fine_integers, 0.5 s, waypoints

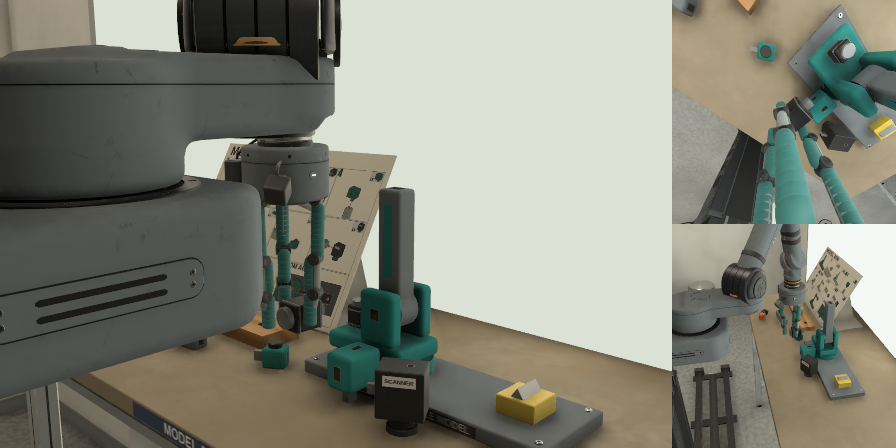R 408 205 111, 0 1 -100, 100 -7 0, 40. Base. Camera -136 -424 373, 69 70 -19, 71 -71 -1
40850,20451,11095,-22961,-21386,-81,4024,0,0,0

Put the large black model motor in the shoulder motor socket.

43706,15111,10514,-22399,-22116,-33,3696,0,11,1
